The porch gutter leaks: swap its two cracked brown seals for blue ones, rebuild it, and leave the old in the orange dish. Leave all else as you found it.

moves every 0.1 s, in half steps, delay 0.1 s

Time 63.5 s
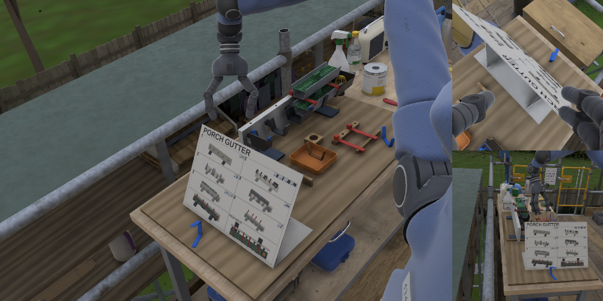C537 R479674518492590457400494506090t500443677i515555678m485555678e592572510

R440500419500490502500
R454500436500494502500
R469500456500496502500
R485498479
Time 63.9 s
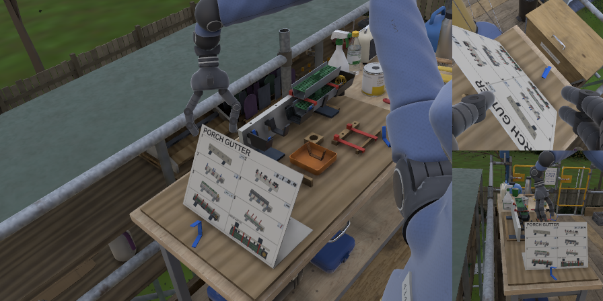C537 R466675502496590456400494498090t500443677i515555678m485555678e582572511

R497496491
hold
hold
R491496482502500500500t500504500i500496500m500496500
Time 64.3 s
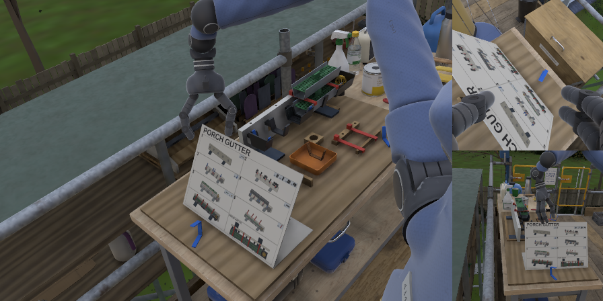C537 R464675499496590456400493497090t500443677i515555678m485555678e580573511

R480492462506500499500t500512500i500488500m500488500
R465492440515500496500
R456492422521500495500t500512500i500488500m500488500
R451498413525500494500t500512500i500488500m500488500
